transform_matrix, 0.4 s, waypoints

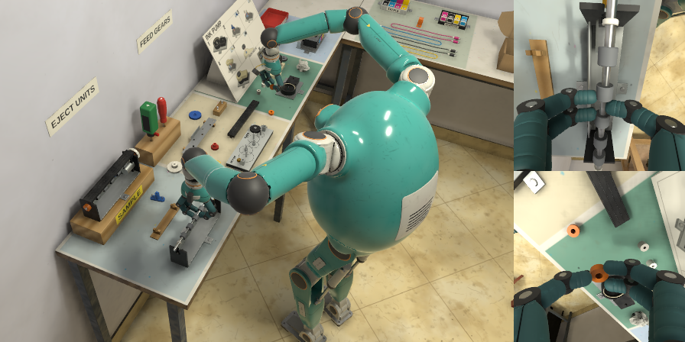R 538 -123 947, 2 -16 -99, 100 -8 3, 13, tips 0 -17 129, 12 13 131, -12 13 131. L 225 486 934, 0 1 -100, -91 -42 -1, 7, tips 0 15 129, 12 -10 130, -12 -10 130. Base. Camera -579 1060 2149, 49 -50 -72, -67 -74 5
right matrix: 0.088 0.996 0.016 0.538 0.984 -0.084 -0.157 -0.123 -0.155 0.030 -0.987 0.947; gripper: 0.013; thumb: 0.000 -0.017 0.129; index: 0.012 0.013 0.131; middle: -0.012 0.013 0.131
left matrix: 0.417 -0.909 0.004 0.225 -0.909 -0.417 0.005 0.486 -0.003 -0.006 -1.000 0.934; gripper: 0.007; thumb: 0.000 0.015 0.129; index: 0.012 -0.010 0.130; middle: -0.012 -0.010 0.130
base: 0.000 0.000 0.000

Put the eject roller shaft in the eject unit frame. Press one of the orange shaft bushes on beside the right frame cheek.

right matrix: 0.088 0.996 0.015 0.539 0.984 -0.085 -0.158 -0.124 -0.156 0.029 -0.987 0.951; gripper: 0.000; thumb: 0.000 -0.011 0.127; index: 0.012 0.006 0.127; middle: -0.012 0.006 0.127
left matrix: 0.417 -0.909 0.000 0.225 -0.909 -0.417 0.003 0.486 -0.003 -0.001 -1.000 0.930; gripper: 0.000; thumb: 0.000 0.007 0.125; index: 0.012 -0.003 0.126; middle: -0.012 -0.003 0.126
